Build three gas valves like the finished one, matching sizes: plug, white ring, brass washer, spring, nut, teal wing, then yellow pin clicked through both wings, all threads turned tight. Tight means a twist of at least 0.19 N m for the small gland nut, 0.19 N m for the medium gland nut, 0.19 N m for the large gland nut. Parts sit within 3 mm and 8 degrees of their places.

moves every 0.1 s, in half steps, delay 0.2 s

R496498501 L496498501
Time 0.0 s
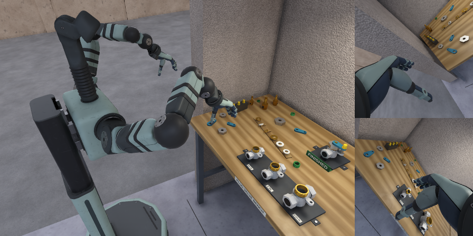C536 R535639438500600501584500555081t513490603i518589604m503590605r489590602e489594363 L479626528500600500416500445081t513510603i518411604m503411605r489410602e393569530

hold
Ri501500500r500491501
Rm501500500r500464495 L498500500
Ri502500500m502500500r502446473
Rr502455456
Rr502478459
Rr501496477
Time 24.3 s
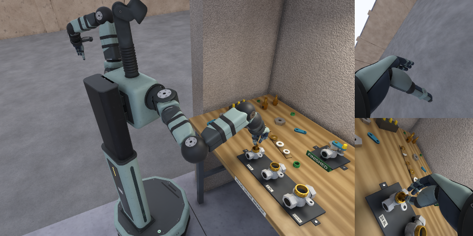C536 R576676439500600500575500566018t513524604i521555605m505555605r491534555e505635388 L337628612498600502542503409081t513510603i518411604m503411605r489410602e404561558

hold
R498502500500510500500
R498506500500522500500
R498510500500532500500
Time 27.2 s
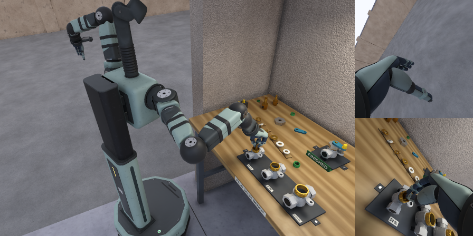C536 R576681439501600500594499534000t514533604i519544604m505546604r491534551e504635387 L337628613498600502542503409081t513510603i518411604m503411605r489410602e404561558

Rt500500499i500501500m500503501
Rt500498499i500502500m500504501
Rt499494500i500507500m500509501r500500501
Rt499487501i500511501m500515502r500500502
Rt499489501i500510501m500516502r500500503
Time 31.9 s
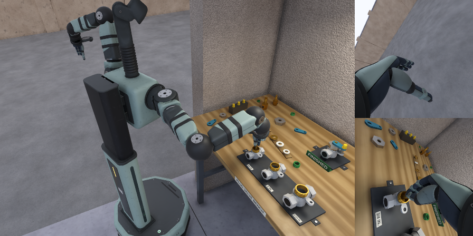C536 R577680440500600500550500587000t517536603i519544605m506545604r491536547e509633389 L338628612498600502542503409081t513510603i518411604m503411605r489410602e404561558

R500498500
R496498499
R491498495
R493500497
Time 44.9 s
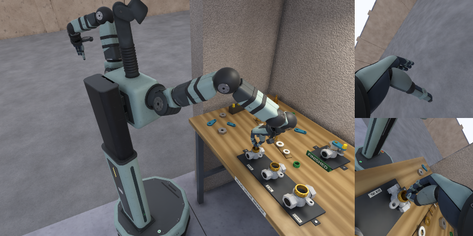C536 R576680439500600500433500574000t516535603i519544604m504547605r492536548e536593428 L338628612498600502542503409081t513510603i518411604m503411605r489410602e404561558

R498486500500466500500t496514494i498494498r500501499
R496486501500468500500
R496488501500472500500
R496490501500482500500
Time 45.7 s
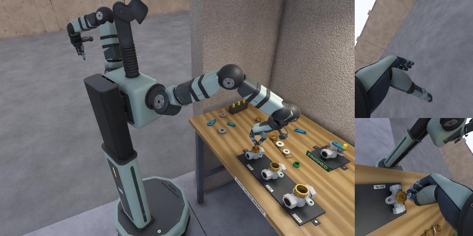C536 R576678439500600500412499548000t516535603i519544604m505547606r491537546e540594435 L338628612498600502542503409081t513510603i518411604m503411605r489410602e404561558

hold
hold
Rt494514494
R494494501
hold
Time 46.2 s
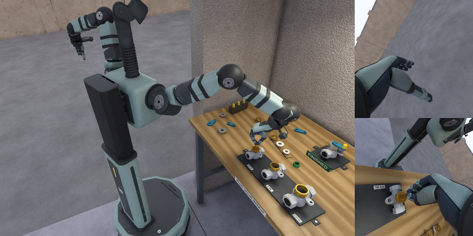C536 R576678439500600500412499548000t516534604i519543604m505547606r491537546e539594435 L338628612498600502542503409081t513510603i518411604m503411605r489410602e404561558

Rt493514493
hold
hold
R498498500t492512495i499495498m500491495
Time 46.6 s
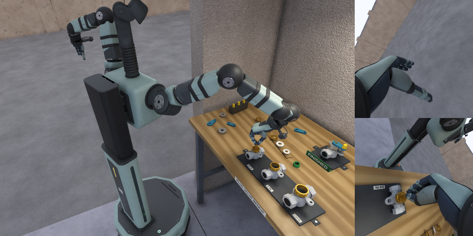C536 R576678439500600500412499548000t515534603i519543604m505547606r491537546e539593435 L338628612498600502542503409081t513510603i518411604m503411605r489410602e404561558

R498504498t493510495i499496498
R498510498t493509496m500492495
R498518498t495507497i499498499m500494497
R498518498t498503499i500499500m500498499
R500514498500500500500t500501500i500501500m500500501
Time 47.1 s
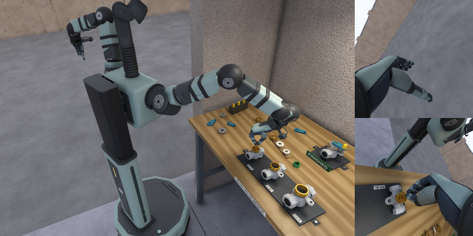C536 R576678439500600500412500548000t515533603i519542604m505547605r491537546e540594435 L337628613498600502542503409081t513510603i518411604m503411605r489410602e404561558

Rt500499500m500501501
Ri500501500
Rt500499500i500502500m500501500
Rt499497500i500504500m500503499
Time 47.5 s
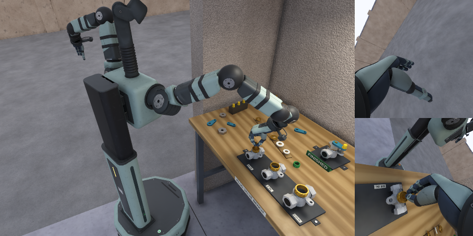C536 R576680439500600500412500548002t515532604i519544604m505549606r491537546e541595435 L337628613498600502542503409081t513510603i518411604m503411605r489410602e404561558

Rt499492500i501510501m500507499r500499502
R498502498t498488500i501514501m500509499r500499504
Rt498491501i501513501m500506500r500499504
Rt498496501i500505501r500499505
Rm500499501r500499504
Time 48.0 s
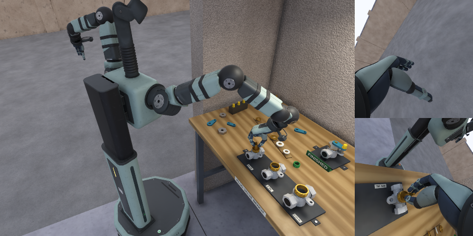C536 R576681439500600500412500548022t514522604i520557605m505557605r492536550e541595435 L338628613498600502542503409081t513510603i518411604m503411605r489410602e404561558

Ri500498500r500499504
Rr500499503
Ri500499500
hold
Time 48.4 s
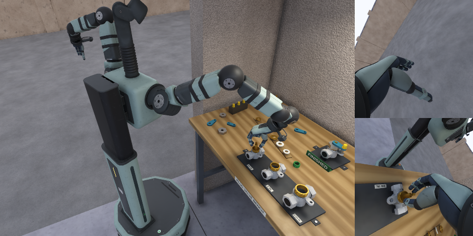C536 R576681439500600500412500548022t512522605i520557605m505557606r492534554e541595435 L337628613498600502542503409081t513510603i518411604m503411605r489410602e404561558

hold
R498486498
R500474498
R500468500
R500472500
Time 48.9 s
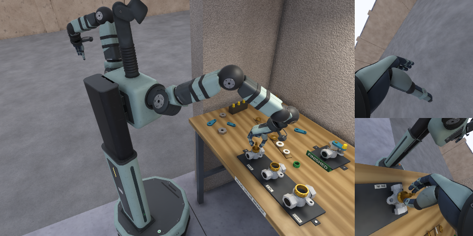C536 R576678439500600500412500548022t512522605i520557605m505556606r492534555e540594435 L337628613498600502542503409081t513510603i518411604m503411605r489410602e404561558

R498482500
hold
R498498498
Rt500502500i500498500m501497500
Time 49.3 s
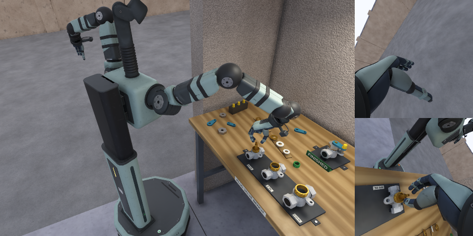C536 R576674439500600500412500548022t512522605i520557605m505556606r492534555e538592434 L337628613498600502542503409081t513510603i518411604m503411605r489410602e404561558

Rt500506500i500495500m501494500
Ri500495500
Rt500505500i500494500m500494500
R498498500t500505500i500494500m500494500
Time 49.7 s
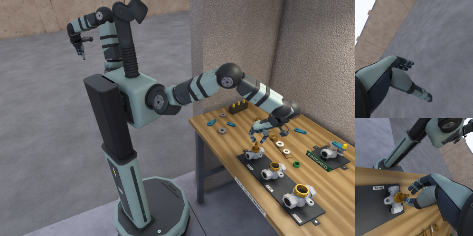C536 R576675439500600500412500548014t513526605i520553606m506552606r492534555e538592434 L337628613498600502542503409081t513510603i518411604m503411605r489410602e404561558

Rt500505500i500494500m500494500
Rt500505500i500494500m500493499
Rt500505499i500494499
Rt500506500
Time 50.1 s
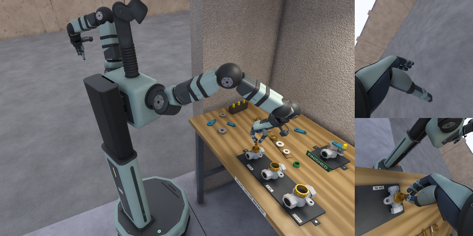C536 R576674439500600500412500548002t513531605i520546606m506545606r492534555e538592434 L337628613498600502542503409081t513510603i518411604m503411605r489410602e404561558

R498504500t500504499i499498499m499498499
R498510500t501509497i499496499m499495498r500500498
R498510498t501509497i499495499
R497506496t500504499i500497500m500497499r500500497
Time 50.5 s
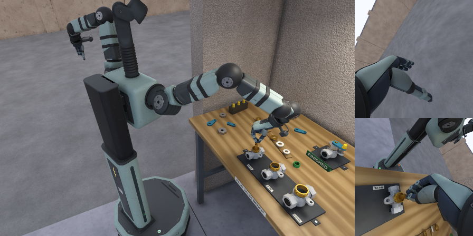C536 R576676439500600500412500548000t513536604i520543605m505542605r492534554e539593434 L337628613498600502542503409081t513510603i518411604m503411605r489410602e404561558

R497502496t500503499i499498499m500498499
R497502496i499498499r500500498
R498504498m500499500r500501499
R498504500
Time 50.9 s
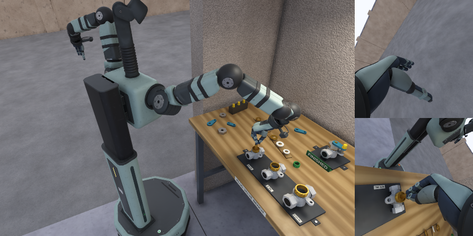C536 R576676439500600500412500548000t512534605i519540605m505540605r492534552e539594434 L337628613498600502542503409081t513510603i518411604m503411605r489410602e404561558

R498504500
R496506501
R496506499r500500501
R495506497
hold
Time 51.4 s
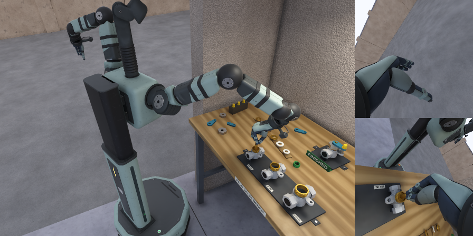C536 R576677439500600500412500548000t512533605i519539605m505539604r492535552e539594435 L337628613498600502542503409081t513510603i518411604m503411605r489410602e404561558

R498502498m500501500
Rt501505498
hold
hold
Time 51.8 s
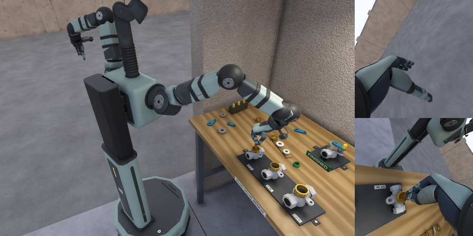C536 R576678439500600500412500548000t512533605i519539605m505539604r492535552e540594435 L337628613498600502542503409081t513510603i518411604m503411605r489410602e404561558

Rt501506498r500500499
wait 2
R498490500r500500499
R498480500t500505498i501501500
R496482499t500501499i501505501m500504501r500500501
R496492499t500494500i502512502m500510501r500499503
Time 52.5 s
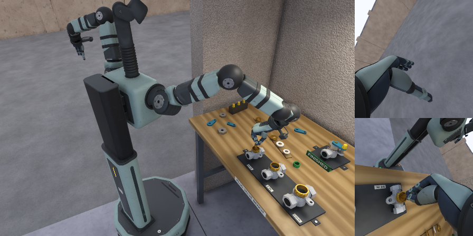C536 R576677439500600500412500548000t512533604i519539605m505541605r492535551e539593434 L338628613498600502542503409081t513510603i518411604m503411605r489410602e404561558

Rt500490500i501515501m500513500r500499504
Rt500490500i501515501m500511500
Ri500512500r500500502
Ri500505499
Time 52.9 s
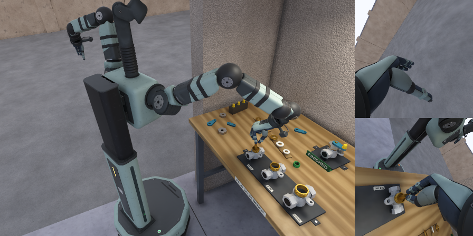C536 R576675439500600500412500548010t512528604i520549607m505551605r492534554e539593434 L337628613498600502542503409081t513510603i518411604m503411605r489410602e404561558

Rt501500500i499500499
R498500500
R496508503500500498500
R495518505
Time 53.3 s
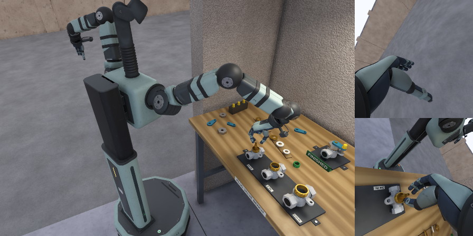C536 R576675439500600500412500548019t512523604i520555605m505555605r492534556e539593434 L337628613498600502542503409081t513510603i518411604m503411605r489410602e404561558

R496522503
R498524500
R498526498
R498526498i500498500m500498500
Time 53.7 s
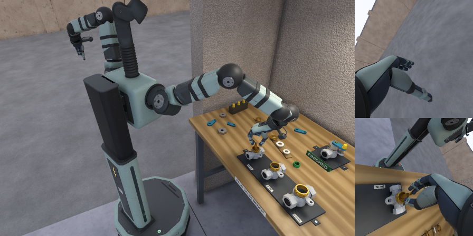C536 R576681439500600500412500548019t513524604i520555605m505555605r492534556e540594436 L337628613498600502542503409081t513510603i518411604m503411605r489410602e404561558

R500516500t500504500i500496500m500496500
R500506500t500504499i500497499m500498499
Rt500500501i500499500m500499500
Rt500501500m500499500
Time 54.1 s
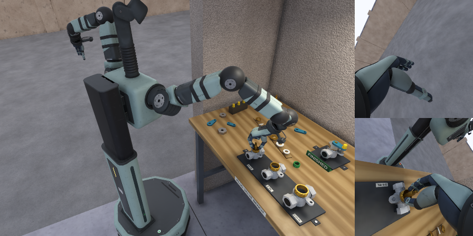C536 R576684439500600500412500548013t513527604i520552605m505552605r492534556e542597436 L337628613498600502542503409081t513510603i518411604m503411605r489410602e404561558

R500498498t500504499i500498499m500498499r500500499
Rt501514496i499493498m500493498r500500498
R502500498t502520492i499489496m500490496r500500497
Rt502517493
Ri498489496m499492496r500500498
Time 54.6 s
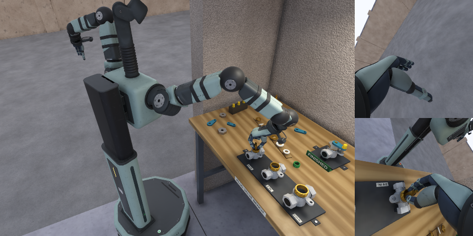C536 R576684439500600500412500548004t513533602i520550605m505549604r492534553e542597436 L337628613498600502542503409081t513510603i518411604m503411605r489410602e404561558

R500498498t501512495i498490497r500500498
R498498498t501509496i498492497m500493497r500500498
R496498501t501507498i499493498m500495498r500500498
Rt500504499i499495499m501497499r500500498
R494498501t500503499i499496499m500498499r500500498
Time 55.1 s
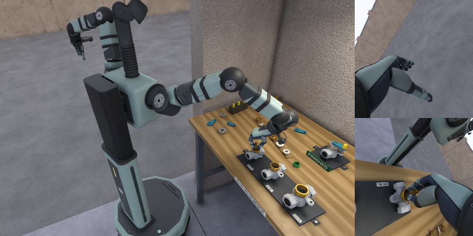C536 R576684439501600500412500548004t513532603i520549605m505548604r492534550e542597436 L337628613498600502542503409081t513510603i518411604m503411605r489410602e404561558

R496498501t500501500i499498499m500499500r500501498
R498500498t500501500m500501500
Rt500499501i499500500
Rt500499500m500501500r500500501
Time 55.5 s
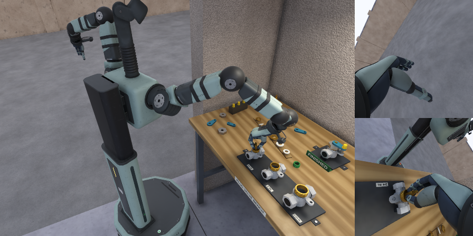C536 R576684439501600500412500548007t513530604i520550605m505549604r492535548e542597436 L337628613498600502542503409081t513510603i518411604m503411605r489410602e404561558

Rr500500502
R500498502
R500498500t500501500r500500502
Rt500502499i500498499m500499500r500500501
Rt501500500i500500499m500501500r500500502
Rt500495501i500503500m500504501r500499503
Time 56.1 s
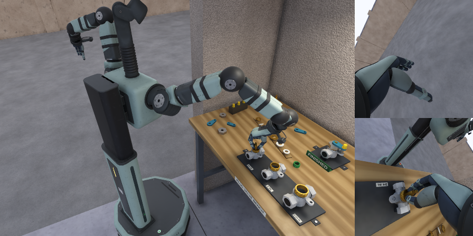C536 R576684439500600500412500548007t513530603i520550605m505550604r492535551e542597436 L337628613498600502542503409081t513510603i518411604m503411605r489410602e404561558

Rt500492501i500506500m500507500r500499504
Ri500506501m500506501
Rr500500502
hold
hold
